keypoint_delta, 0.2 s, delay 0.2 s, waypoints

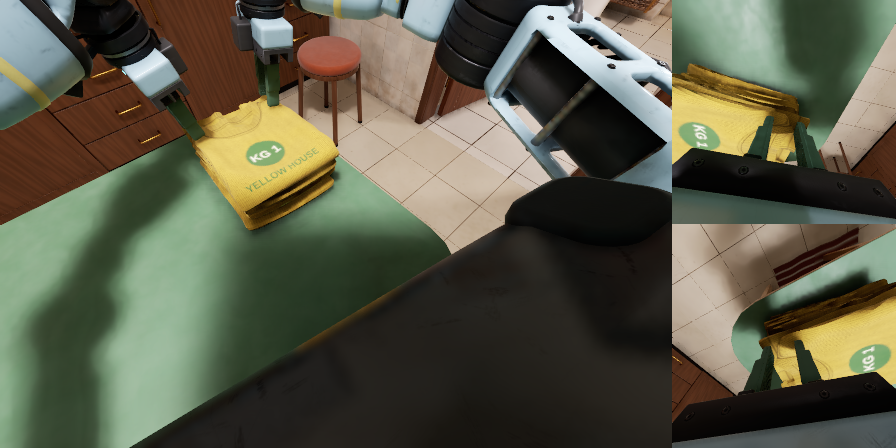R -121 298 465, -12 99 -10, 50 -2 -87, 30. L -238 298 376, 12 99 9, -67 2 74, 30. Base. Head -30 58. Camera 396, 0 85 53, 100 0 0

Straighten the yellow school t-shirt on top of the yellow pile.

R500508499500499502500500502 L500508500500501500500501500 B500500500 E501500
